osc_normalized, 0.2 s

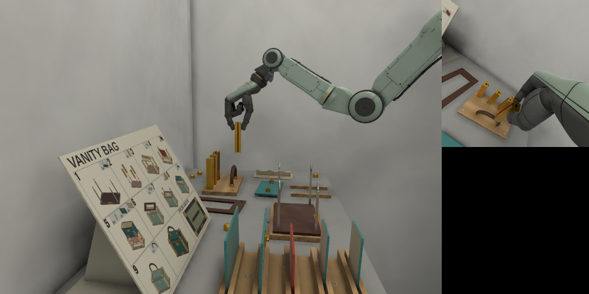R 708 257 226, 1 0 -100, 82 58 1, 7, tips 19 36 148, 21 72 150, 8 54 75, -13 51 67. Base. Camera -140 1135 373, 72 -67 -18, -68 -73 -1

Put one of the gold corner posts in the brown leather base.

[-0.278, 0.030, 0.090, 0.000, 0.000, 0.000, 1.00, 0.000, 0.000, 0.000, 0.000, 0.000, 0.000, 0.000, 0.000, 0.000, 0.000, 0.000, 0.000, 0.000, 0.000, 0.000]
